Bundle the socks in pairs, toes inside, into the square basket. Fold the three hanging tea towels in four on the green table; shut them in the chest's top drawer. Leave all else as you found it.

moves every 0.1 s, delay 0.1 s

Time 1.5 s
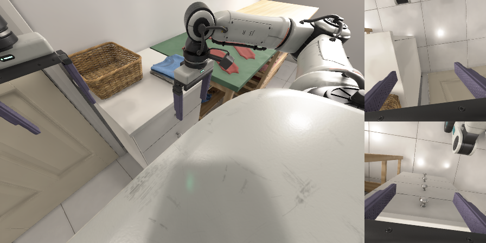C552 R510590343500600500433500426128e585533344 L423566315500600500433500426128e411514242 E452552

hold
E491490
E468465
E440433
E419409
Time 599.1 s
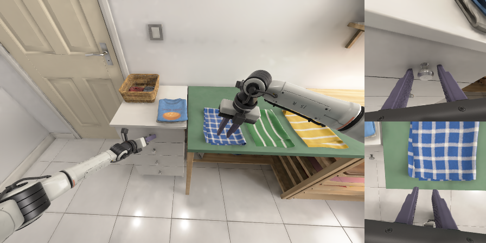C545 R546612348488599512597514480030e608549288 L452665386533557575589455495054e406587276 E500545

hold
L500500500500500500486
hold
hold
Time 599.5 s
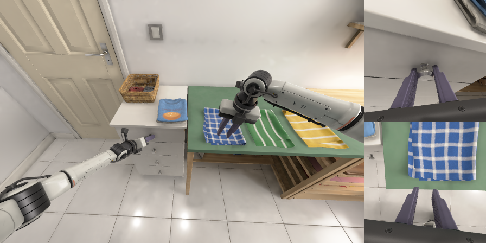C545 R546612348488599512597514480030e608549288 L452665387533557575589455495034e406587276 E500545

hold
L499501500499500500492
hold
hold
hold
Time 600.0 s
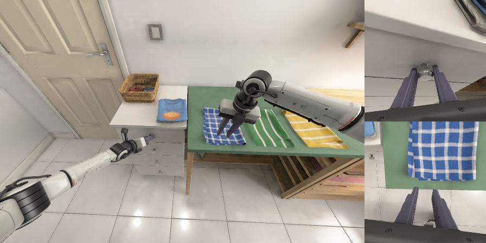C545 R546612348488599512597514480030e608549288 L452665387533557575589454495034e406587276 E500545

hold
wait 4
L499501498
L499501495
L499501491
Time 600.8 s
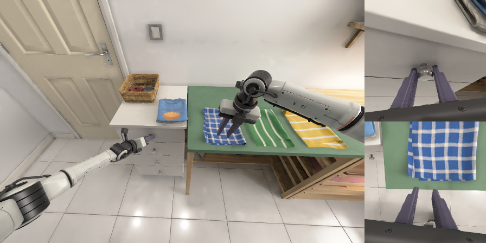C545 R546612348488599512597514480030e608549288 L452665386533557575589455496034e405587275 E500545

L499501487
L499501482500500500500
L499501478
L499501476
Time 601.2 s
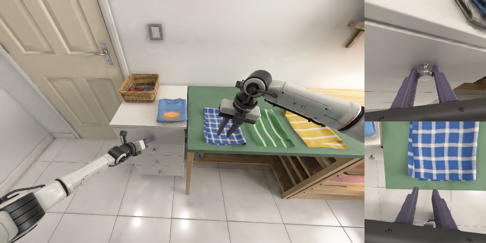C545 R546612348488599512597514480030e608549288 L452665380533557575589455496034e403592267 E500545

L499501475
L499501473
L499501472
L499501471
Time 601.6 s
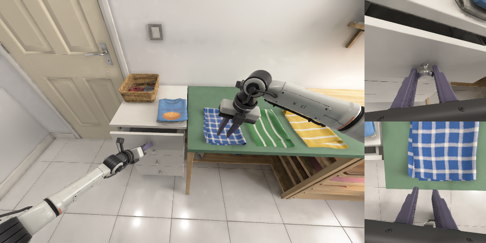C545 R546612348488599512597514480030e608549288 L451664369532558575589455496034e400596255 E500545

L499501471
L499501472
L499501472
L499501471
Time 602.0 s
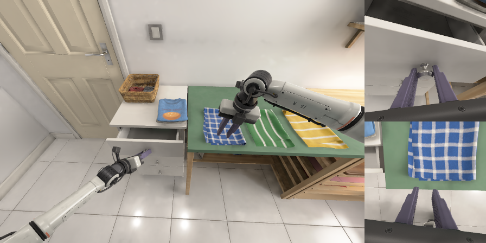C545 R546612348488599512597514480030e608549288 L451664357532558575589455496034e398599243 E500545

L499501471
L499501472
L499501473
L499501475
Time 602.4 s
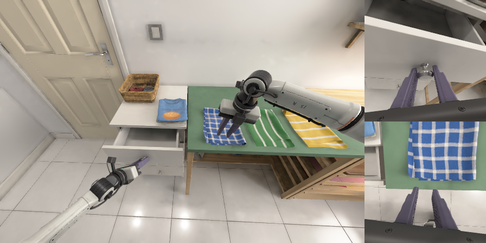C545 R546612348488599512597514480030e608549288 L450664345532557575589455496034e397599231 E500545

L499501477
L499501480
L500501482
L500501487499500500500
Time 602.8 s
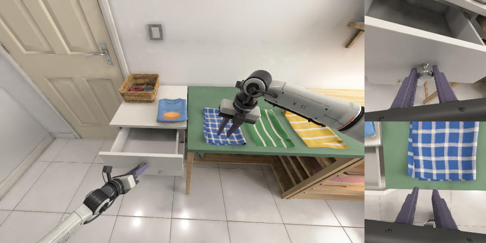C545 R546612348488599512597514480030e608549288 L450664336532557575589455496034e397599222 E500545

hold
L500501498
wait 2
L500501498
L500501495
L500501493e503500492
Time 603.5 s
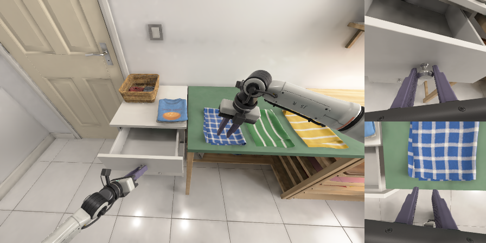C545 R546612348488599512597514480030e608549288 L450664335532557575589455496034e398599220 E500545

L500501492e503501491
L500501493e503500492
L500501493e503500492
L500501493e502500492
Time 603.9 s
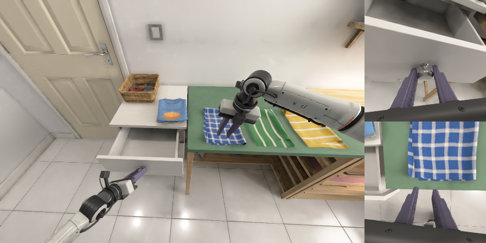C545 R546612348488599512597514480030e608549288 L449665332532558575589455496034e399599217 E500545

L500501492e502500492
L500501492e503500492
L500501493e503500492
L500501493e503500493
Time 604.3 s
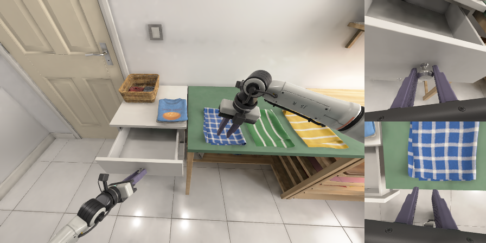C545 R546612348488599512597514480030e608549288 L449664330532558575589455496034e400599214 E500545

L500501493e503499493
L500501493e503499492
L500501493e503500492
L500501492e502500492
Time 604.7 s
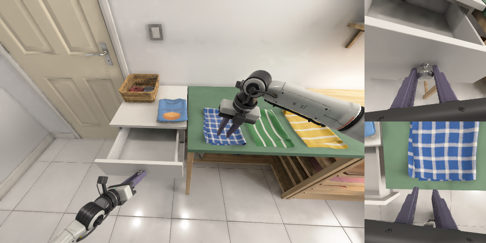C545 R546612348488599512597514480030e608549288 L449665327532558575589455496034e401599211 E500545

L500501492e503499492
L500501493e503499492
L500501493e503499493
L500501493e503499493
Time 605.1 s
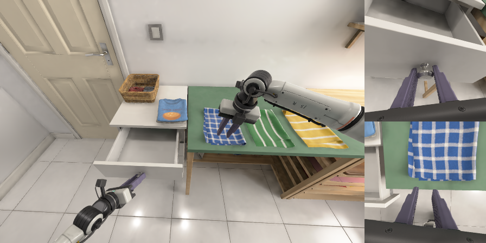C545 R546612348488599512597514480030e608549288 L449664325532558575589455496034e402599208 E500545

L500501493e503499492
L500501493e503500492
L500501493e503499492
L500501492e503499492
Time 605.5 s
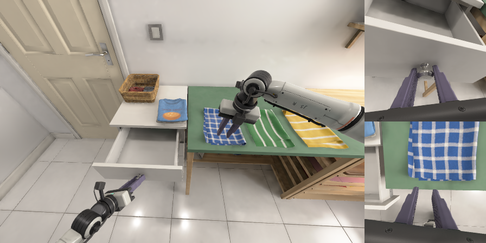C545 R546612348488599512597514480030e608549288 L449664322532558575589455496034e403598206 E500545

L500501492e503499492
L500501493e503499493
L500501493e503498493
L500501493e503498493
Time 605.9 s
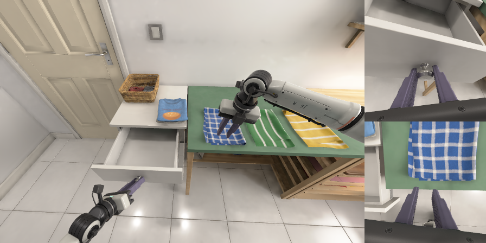C545 R546612348488599512597514480030e608549288 L449664320532558575589455496034e404598203 E500545

L500501493e503499493
L500501493e503499492
L500501492e503498492
L500501492e503498493
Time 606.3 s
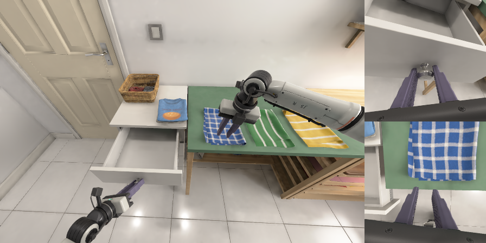C545 R546612348488599512597514480030e608549288 L449664317532558575589455496034e405597200 E500545

L500501493e504498493
L499501493e504498493
L499501493e503498493
L499501493e503498493
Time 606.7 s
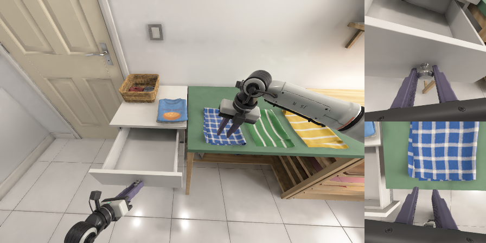C545 R546612348488599512597514480030e608549288 L448665315532558575589455496034e406596198 E500545

L500501493e503498493
L499501492e503498493
L499501492e503498493
L499501493e503498493
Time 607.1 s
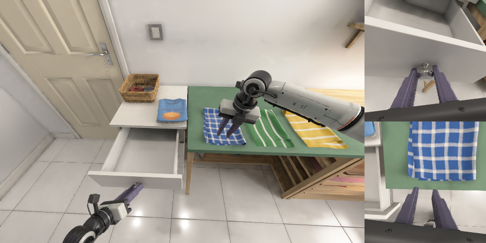C545 R546612348488599512597514480030e608549288 L448664312532558575589455496034e406596195 E500545

L499501493e503498493
L499501493e503498494
L499501493e503497494
L499501493e503497493
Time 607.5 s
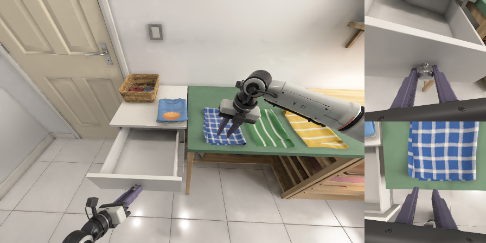C545 R546612348488599512597514480030e608549288 L448664310532558575589455496034e407595193 E500545

L499501492e502497493
L499501492e501497494
L499501493e501497495
L499501493e500497495
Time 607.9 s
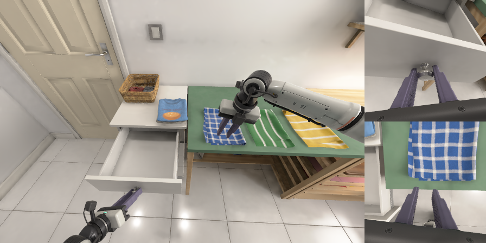C545 R546612348488599512597514480030e608549288 L448664307532558575589455496034e407593191 E500545

L499501493e500497495
L499501493e500496495
L499501493e500496495
L499501492e500496495
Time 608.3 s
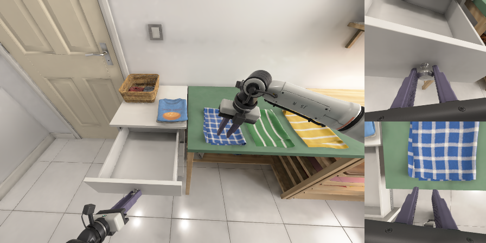C545 R546612348488599512597514480030e608549288 L448665305532558575589455496034e407592189 E500545

L499501492e500496494
L499501493e500497495
L499501493e500497495
L499501494e500497496
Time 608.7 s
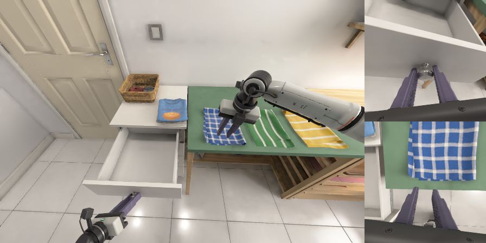C545 R546612348488599512597514480030e608549288 L448664302532558575589455496034e407591188 E500545

Le500498498
hold
hold
hold
hold
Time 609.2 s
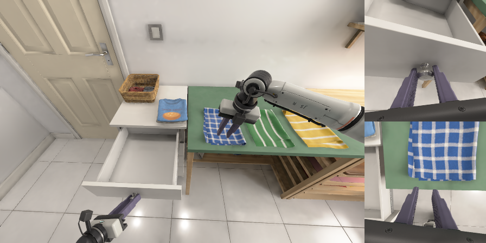C545 R546612348488599512597514480030e608549288 L448664301532558575589455496034e406590187 E500545

L499501499500500500520
hold
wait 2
L500499500
hold
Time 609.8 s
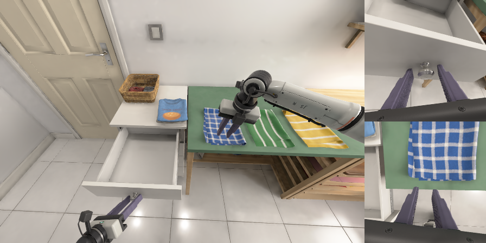C545 R546612348488599512597514480030e608549288 L448665301532558575589455496054e406590187 E500545

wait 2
R497501500 L497489493497502502500
R494502500500500499503 L495477485495503503500
R492502499499500499500 L496473485494503504500
R492502499499500499504 L498473492493503504500
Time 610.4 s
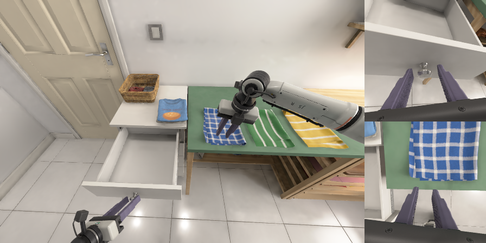C545 R544613348489599512597513480030e606550289 L446658297533563571591458496054e406585182 E500545

R492503500 L501472499491504504500
R492503500500500499503 L504471504489505505497
R491503500 L507472509488505506500
R490503500499500499500 L510474512488505506500
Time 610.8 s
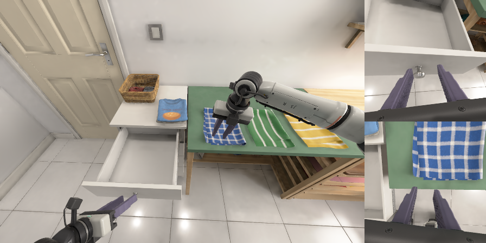C545 R540614348491599511597512480036e603550291 L447645297532575559593464495054e406589187 E500545

R491503500 L513478516488504506500
R490502500499501500503 L515482519487504507500
R491503500499501499500 L518486525487503507500
R490503499 L521489530487503507500
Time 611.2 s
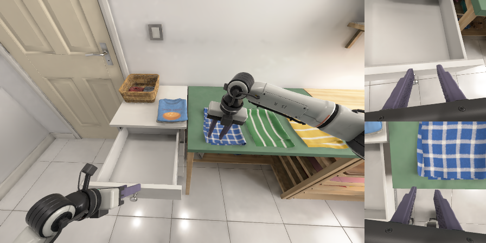C545 R536615348492599510597510479039e599551294 L453636305526587542596473496051e407604216 E500545

R490503499 L527489530487503507500e516511592
R490503499500500499504 L531488527488504508500e512495591
R490504500499500499500 L532487517489503507500e512487577
R490503500499500499500 L534486506490502506500e516484561
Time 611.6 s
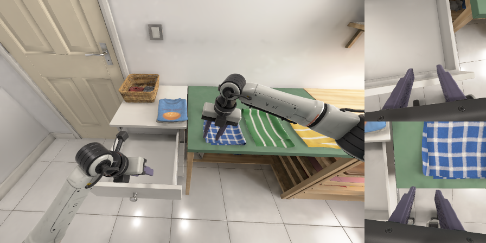C545 R531616347493599509597509479043e595551296 L466631317516596524599484495051e414604254 E500545

R490503499 L537486498492501505500e519483551
R490503500500500499503 L540486493493501504500e516478549
R490503500499500499500 L540488490493501504500e514472548
R490502500 L538489489493501504500e517470544
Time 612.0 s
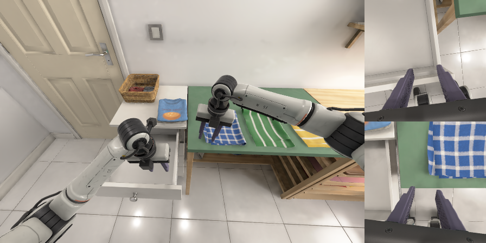C545 R527618347495600508597507479046e591552298 L483625315508599512600493495051e422594277 E500545

R491502499 L535491486494503504500e520474534
R491503499500501499503 L532493484496506503500e522479526
R491503500499501499500 L529494481497507503500e521483519
R492502500499500499500 L526495478497508503500e521485515
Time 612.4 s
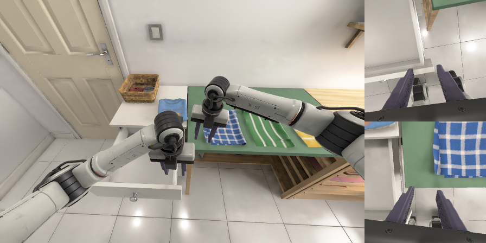C545 R523619347496600507597506478049e587552300 L497621308500600504599500490051e431583290 E500545

R493502499 L523496476498508503500e520487512
R493502499 L520497475498508503500e518488510
R495501500 L513498483e511491507
L505499494499502500500
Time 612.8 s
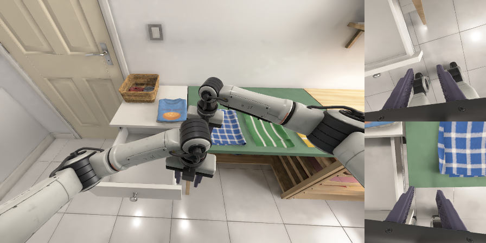C545 R520620347496600506597505478049e584553300 L507620298495600502597505478051e439578294 E500545

hold
R500500500 L500500500
hold
hold
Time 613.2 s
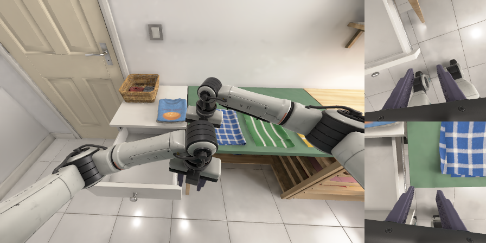C545 R520620347496600506597505478049e584553300 L507620297495600501597505477051e439578294 E500545

hold
L500501500
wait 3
B500500499
B500500493
B500500483
